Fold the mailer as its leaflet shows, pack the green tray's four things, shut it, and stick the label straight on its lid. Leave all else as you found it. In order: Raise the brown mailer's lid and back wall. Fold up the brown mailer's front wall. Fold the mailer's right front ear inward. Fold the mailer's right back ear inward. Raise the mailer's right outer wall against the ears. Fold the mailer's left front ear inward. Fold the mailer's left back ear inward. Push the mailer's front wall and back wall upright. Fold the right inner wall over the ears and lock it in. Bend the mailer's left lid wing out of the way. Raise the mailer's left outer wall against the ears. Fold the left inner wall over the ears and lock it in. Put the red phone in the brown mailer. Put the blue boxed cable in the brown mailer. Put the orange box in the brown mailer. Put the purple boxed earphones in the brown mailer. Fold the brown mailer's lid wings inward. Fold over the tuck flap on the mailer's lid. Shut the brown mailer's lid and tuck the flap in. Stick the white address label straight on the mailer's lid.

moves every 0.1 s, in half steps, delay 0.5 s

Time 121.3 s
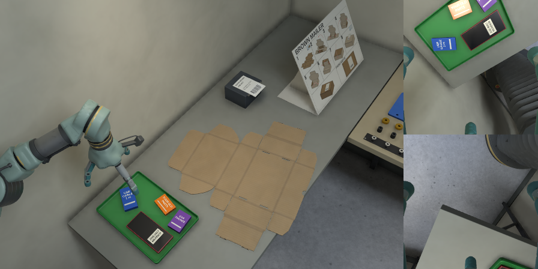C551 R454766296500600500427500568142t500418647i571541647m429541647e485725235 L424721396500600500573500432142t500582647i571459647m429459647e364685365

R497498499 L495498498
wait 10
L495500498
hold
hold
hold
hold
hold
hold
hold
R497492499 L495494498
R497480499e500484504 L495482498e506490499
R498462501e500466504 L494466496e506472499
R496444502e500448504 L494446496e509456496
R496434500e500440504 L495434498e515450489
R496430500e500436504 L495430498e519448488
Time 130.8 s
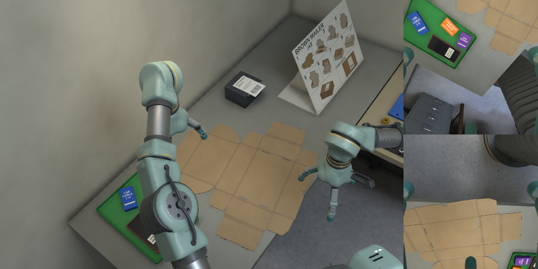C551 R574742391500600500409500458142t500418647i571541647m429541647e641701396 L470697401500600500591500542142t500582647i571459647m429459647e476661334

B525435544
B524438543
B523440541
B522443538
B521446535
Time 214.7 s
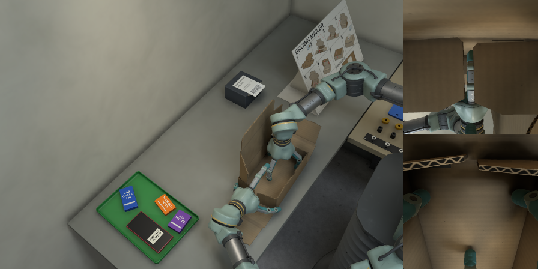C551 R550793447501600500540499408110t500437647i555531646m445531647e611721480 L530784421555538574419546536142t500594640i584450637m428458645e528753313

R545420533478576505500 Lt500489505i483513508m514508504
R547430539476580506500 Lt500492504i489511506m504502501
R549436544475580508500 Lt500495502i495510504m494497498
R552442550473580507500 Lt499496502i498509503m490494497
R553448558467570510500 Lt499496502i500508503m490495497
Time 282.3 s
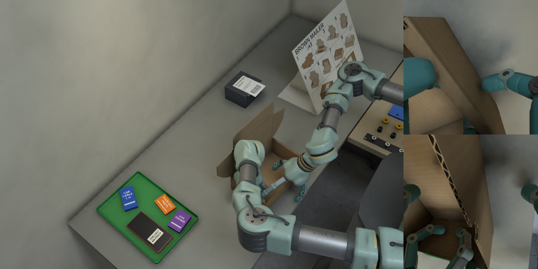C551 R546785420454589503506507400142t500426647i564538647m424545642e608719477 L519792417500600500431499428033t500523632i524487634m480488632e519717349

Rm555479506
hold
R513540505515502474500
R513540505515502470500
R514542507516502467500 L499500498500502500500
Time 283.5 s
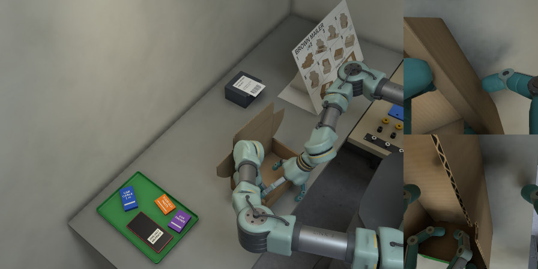C551 R546785420457590503507507400142t500425647i564538647m421546640e607718476 L519792417500600500430499428030t500523632i520488633m480489633e519717349

L499504498i498502499
L499506498t500497500i497502499m504503499
L499506498t500496500i497502499
Li497502500
Lt500496499i497503499m503503499
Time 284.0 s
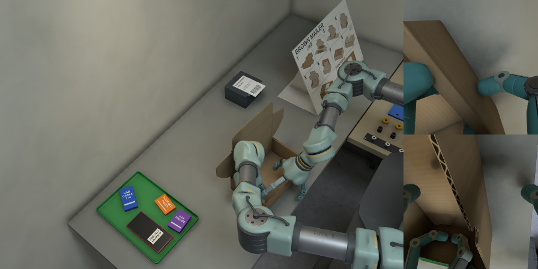C551 R547786420459591503507506400142t500425647i564538647m419547639e607718476 L519792417499600500429499429015t500517630i513492629m488492629e519717349

hold
L499506498t500496499i497503499m503504499
Li497504499
hold
hold
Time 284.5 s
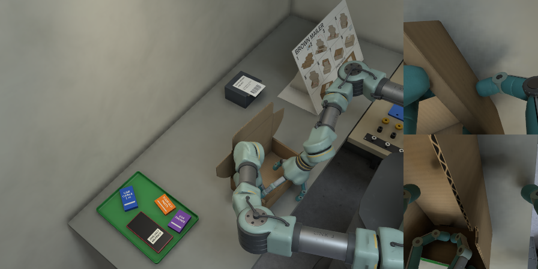C551 R547786420459591503507506400142t500425647i564538647m419547639e607718477 L519792417499600500429499429010t500515630i510493628m491493629e519717349

R506524499
R499504494
R495482487m559476509
R491470484
R495464487m551478505 Lt500496499i499505498m501505498
R498462490
R504472494
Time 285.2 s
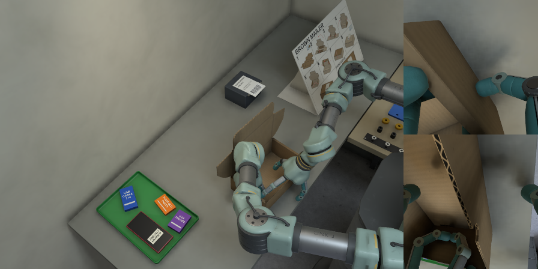C551 R547785420460591503507506400142t500425647i564538647m420546639e607718477 L519792417499600500429499429008t500515630i508493629m492493629e519717349

R499482494m507495500
R497494493m471509500
R498508494m464513499
R502518499m473510497
R506522504 Lt500495498i499506498m501506499
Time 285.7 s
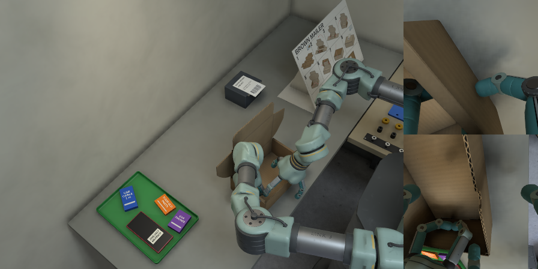C551 R545779418468595508507511401113t500426647i564538647m465528650e601710471 L518793417500600500429500429008t500515630i508493629m493493629e519717348

R509524507m494503498
R510526509m495503498
R509528507m495503498
R509528507
R509526507m499501499e503512503
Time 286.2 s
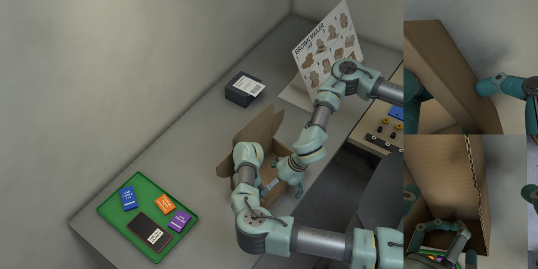C551 R544779417471595510507513401129t500426647i564538647m440535649e599708468 L518793417499600500430500429008t500515630i508493629m493493629e519717348

R509524507m501500500e503512503 Lt500495498m500506499
R508522508
R507518506
R506516504
R506514504
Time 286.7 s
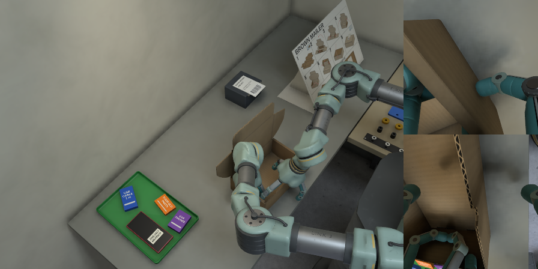C551 R546784418471595510507513401134t500425647i564538647m434538646e600712470 L518793417500600500430500429008t500515630i508493629m493493629e519717348

R505510502
Lm499507499
hold
hold
R502474499
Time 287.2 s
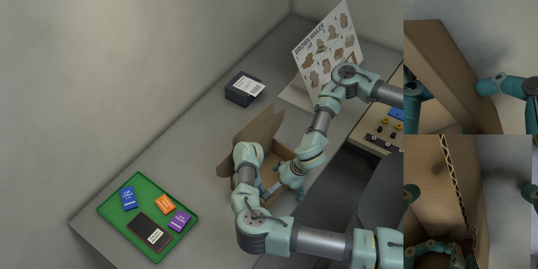C551 R547789420471595510507513401133t500425647i564538647m435538646e601714470 L518793417499600500429500429008t500515630i508493629m493493629e519717348

R503448497i502499500
R497428493
R495430489i501500500
R490444487i499500500 Li500506498
R488462488
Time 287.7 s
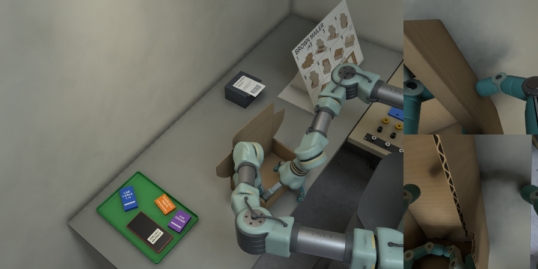C551 R547789420471595510507513401133t500425647i563538647m435538646e601715471 L518793417499600500429500429008t500515631i508493629m493493629e519717348

R491482489
R495498493
R499510498
R502514499
R503514501
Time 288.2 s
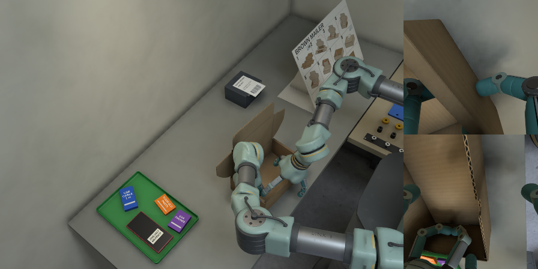C551 R546778419471595510507513401133t500425647i565537647m435538646e601708470 L518793417499600500429500429007t500515631i508494629m493494629e519717348

R503512501
hold
hold
hold
Rm501499501
